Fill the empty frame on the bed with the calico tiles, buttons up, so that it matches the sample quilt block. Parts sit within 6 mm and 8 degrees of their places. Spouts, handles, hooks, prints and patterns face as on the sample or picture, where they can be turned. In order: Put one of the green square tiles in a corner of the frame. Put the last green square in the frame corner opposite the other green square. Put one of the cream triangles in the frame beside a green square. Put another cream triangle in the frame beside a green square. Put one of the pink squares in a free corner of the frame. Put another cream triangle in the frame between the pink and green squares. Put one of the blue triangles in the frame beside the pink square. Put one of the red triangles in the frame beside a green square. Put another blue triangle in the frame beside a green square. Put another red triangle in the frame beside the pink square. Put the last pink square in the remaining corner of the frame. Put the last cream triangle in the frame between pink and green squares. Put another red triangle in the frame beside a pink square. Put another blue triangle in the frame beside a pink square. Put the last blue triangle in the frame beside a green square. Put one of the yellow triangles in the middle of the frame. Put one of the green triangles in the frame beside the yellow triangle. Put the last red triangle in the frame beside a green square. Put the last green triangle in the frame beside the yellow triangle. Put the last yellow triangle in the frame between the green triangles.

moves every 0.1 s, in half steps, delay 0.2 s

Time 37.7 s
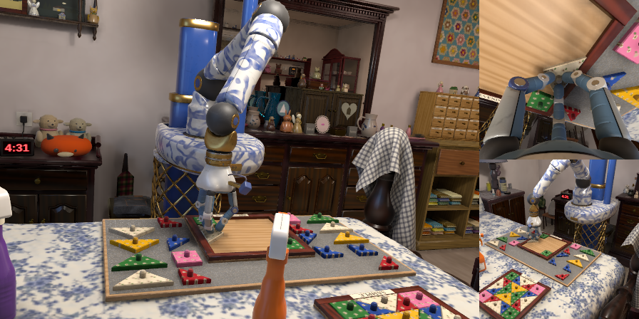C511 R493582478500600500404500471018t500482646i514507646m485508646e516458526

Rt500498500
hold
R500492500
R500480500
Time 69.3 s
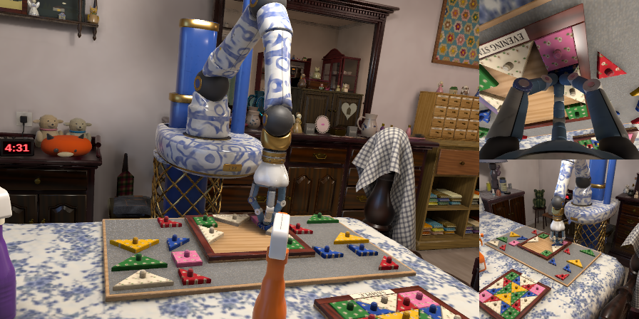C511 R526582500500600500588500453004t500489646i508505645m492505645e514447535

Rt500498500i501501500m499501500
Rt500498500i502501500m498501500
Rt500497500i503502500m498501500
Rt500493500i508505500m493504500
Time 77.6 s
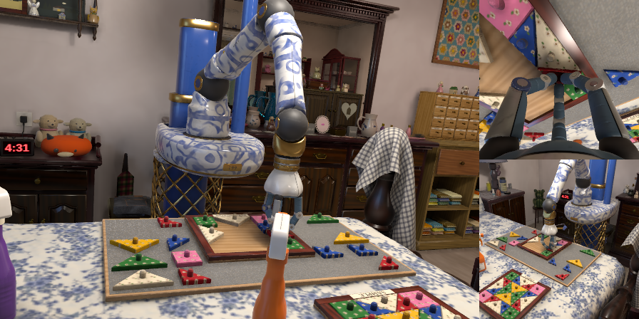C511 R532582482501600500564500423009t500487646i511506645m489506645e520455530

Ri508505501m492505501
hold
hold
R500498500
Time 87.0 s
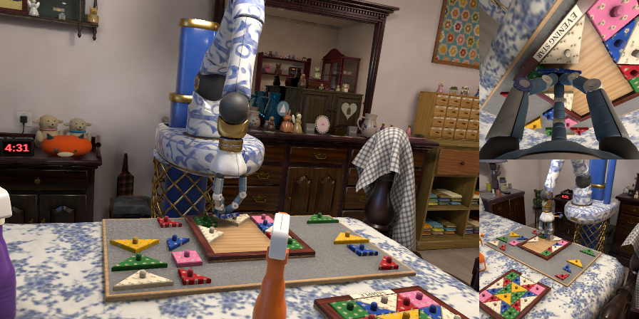C511 R499577498500600500556500417004t500490646i508505645m491505645e501441533

R500502500
hold
hold
hold
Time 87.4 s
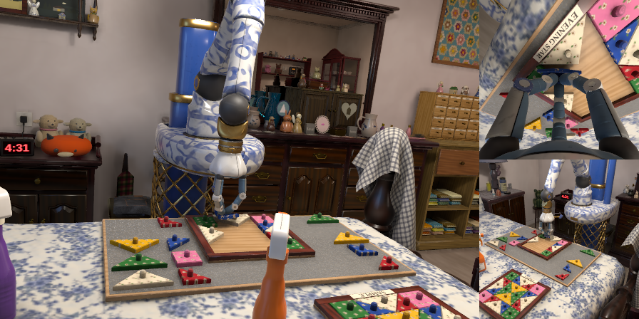C511 R499578498500600500556500417004t500490646i508505645m491505645e501442533

hold
R501502498500496500500
R503506500500490500500
R504510501500488500500
R503510500500492500500
R501510498
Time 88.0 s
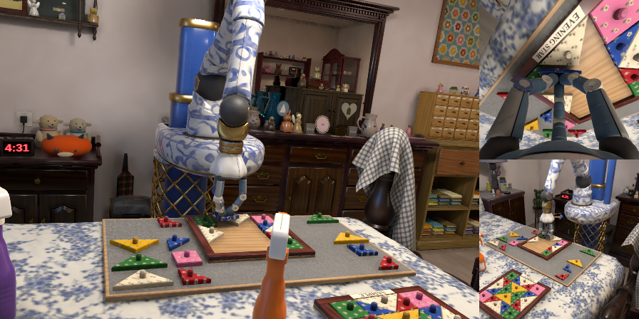C511 R499579498500600500560500420004t500490646i508505645m491505645e501442532

R500510500
R499510502
R497508503
R496506502
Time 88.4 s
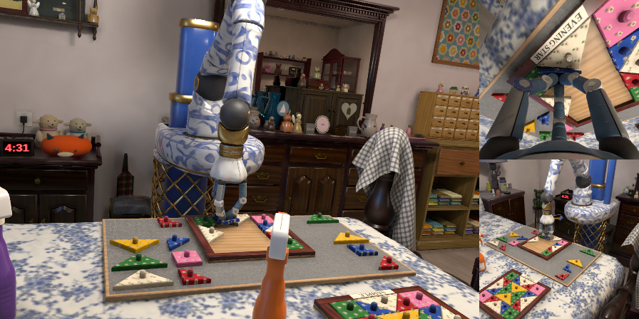C511 R499581498500600500562500422004t500490646i508505645m491505645e501444531

R496502502
hold
R499500502
hold
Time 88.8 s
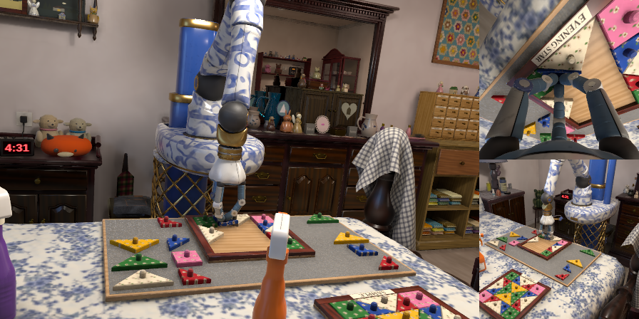C511 R499582498500600500562500421004t500490646i508505645m491505645e500444529

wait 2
Rt500501499i498499499m502499499
Rt500499500i499500500m501500500
Ri501501500m499501500
Rt500499500i502501500m498501500
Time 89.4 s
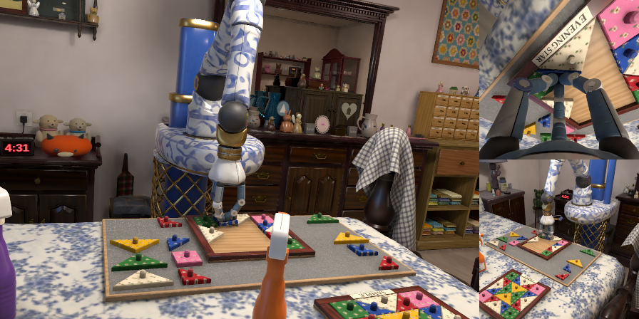C511 R499582498500600500562500421005t500489646i508505645m491505645e500444529

Rt500498500i502501500m498501500
Rt500497500i503501500m497501500
Rt500491501i508505501m492505501
Rt500488501i511507501m490506501
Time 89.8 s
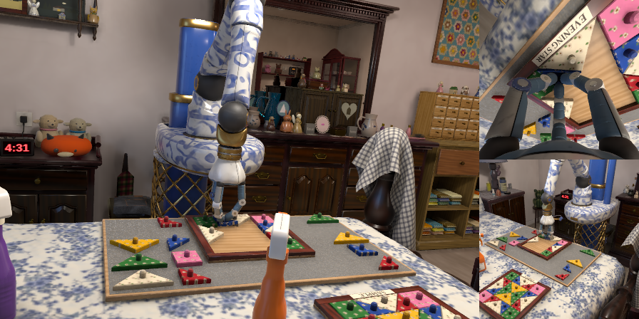C511 R499582498500600500562500421009t500487646i510506645m489506645e500444529

Ri510506501m491505501
Rt500494500m494503501
hold
hold
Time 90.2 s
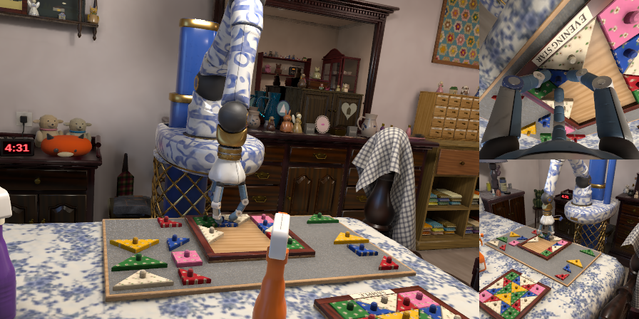C511 R499582498500600500562500421032t500475647i520512646m479512646e500444529

R500492500
R500480500
R496470499
R490464500
R473468495
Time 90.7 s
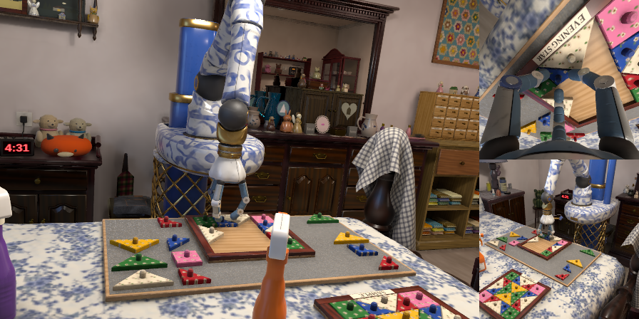C511 R499580498500600500562500422036t500474647i522513647m478512647e500443531

R447480492
R418490486500502500500
R392496480
R384500479500502500500e439508480
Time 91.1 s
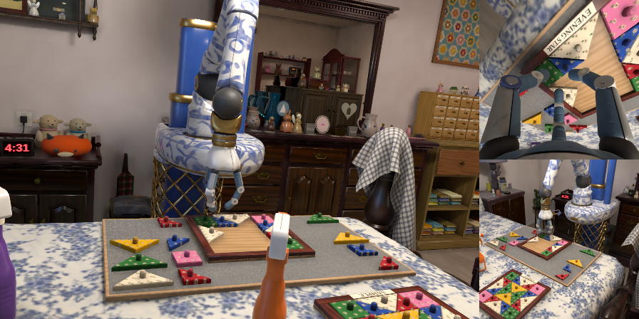C511 R493574497500600500562500422036t500474647i522513647m478512647e496439534

R399506484e449512481
R425512487e458514481
R447518492e470516480
R471518494e482514485
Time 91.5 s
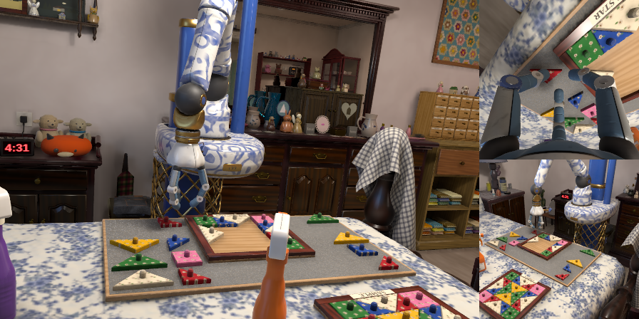C511 R471574493501600500561500421036t500474647i522513647m478512647e483440530

R488512498500502503500e492508491
R498506499e498504496
Re501502498
hold
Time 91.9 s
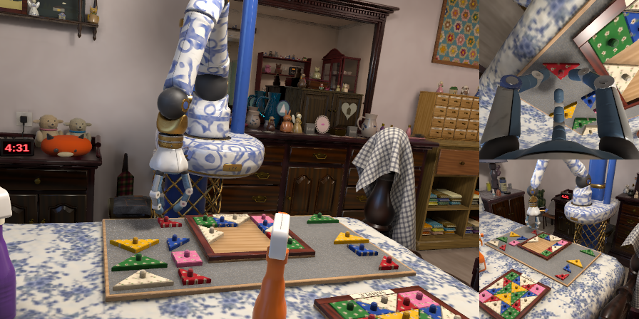C511 R463578492500600500561500420036t500474647i522513647m478512647e478443527

hold
hold
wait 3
R504520501t500505500i495497500m506497500
R507538501t500511500i490494500m510494500
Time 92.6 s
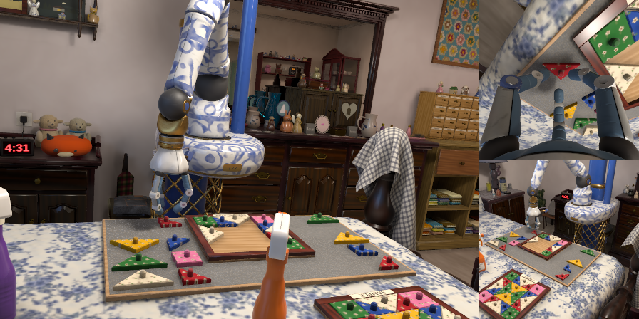C511 R464578492499600500560501420036t500474647i522513647m478512647e478443527

R504532498t500512500i490494500m511494500
R500512500t500505500i497498499m503499499
R500502500t500504498i494496497m507496497
Rt500502500i498499500m503498500
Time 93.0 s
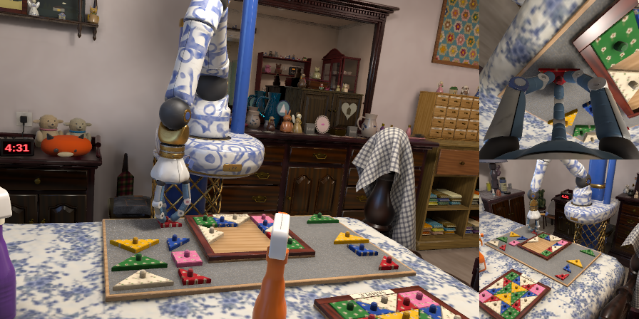C511 R464584492499600500560501420015t500485647i514508647m487507647e478447523

Rt500501500i499499500m502499500
R500498500t500504499i496498498m504498498
R500488500t500501500i499500500m501500500
R502478501t500501500i499500500m502499500
